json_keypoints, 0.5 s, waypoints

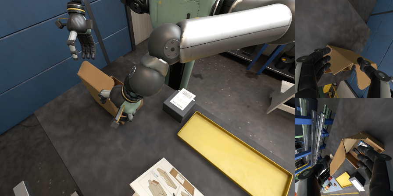R 531 -259 290, 54 22 -81, -75 -30 -59, 71, tips 0 -45 145, 23 43 146, 0 43 146, -23 43 147. L 652 -22 228, 8 -57 -82, 11 -81 57, 69, tips 0 44 145, 23 -42 146, 0 -43 146, -23 -43 147. Base. Camera 803 213 632, -48 -30 -82, -47 88 -5
{"right": {"points": [465.9, -284.9, 387.3, 565.3, -244.8, 316.8, 497.3, -272.3, 263.5], "thumb": [0.0, -45.2, 144.9], "index": [23.0, 43.1, 146.4], "middle": [0.0, 43.2, 146.3], "ring": [-23.0, 43.2, 146.9]}, "left": {"points": [643.2, 46.2, 326.3, 657.3, -58.0, 253.3, 647.4, 14.7, 202.3], "thumb": [0.0, 44.4, 144.7], "index": [23.0, -42.3, 146.2], "middle": [0.0, -42.7, 146.4], "ring": [-23.0, -42.9, 146.6]}, "base": [0.0, 0.0, 0.000]}

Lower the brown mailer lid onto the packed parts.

{"right": {"points": [528.1, -387.7, 366.7, 589.0, -301.2, 294.1, 545.9, -361.6, 242.4], "thumb": [0.0, -45.1, 144.8], "index": [23.0, 43.6, 146.7], "middle": [0.0, 43.3, 146.2], "ring": [-23.0, 43.5, 146.9]}, "left": {"points": [642.4, 47.7, 326.6, 656.5, -56.8, 253.9, 646.7, 16.1, 202.5], "thumb": [0.0, 44.8, 144.7], "index": [23.0, -42.5, 146.0], "middle": [0.0, -42.6, 146.4], "ring": [-23.0, -43.0, 146.8]}, "base": [0.1, 0.1, 0.000]}
